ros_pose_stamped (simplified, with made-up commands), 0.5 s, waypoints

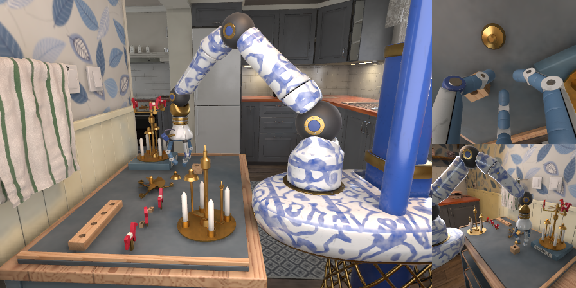R 463 -296 877, 1 0 -100, 48 -88 1, 31, tips 0 -24 147, 21 12 146, -20 12 146. Camera 321 668 1191, 1 -97 -25, -100 -1 -1
pose: {position: {x: 0.4629, y: -0.2955, z: 0.8771}, orientation: {x: 0.969, y: 0.248, z: 0.004, w: 0.003}}
gripper: {position: 0.0313}
thumb: {thumb_x: 0.0000, thumb_y: -0.0237, thumb_z: 0.1468}
index: {index_x: 0.0207, index_y: 0.0120, index_z: 0.1463}
middle: {middle_x: -0.0201, middle_y: 0.0117, middle_z: 0.1463}

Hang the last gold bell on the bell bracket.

pose: {position: {x: 0.4758, y: -0.2446, z: 0.9014}, orientation: {x: 0.930, y: 0.368, z: 0.003, w: 0.005}}
gripper: {position: 0.0314}
thumb: {thumb_x: 0.0000, thumb_y: -0.0238, thumb_z: 0.1469}
index: {index_x: 0.0209, index_y: 0.0120, index_z: 0.1463}
middle: {middle_x: -0.0208, middle_y: 0.0116, middle_z: 0.1458}
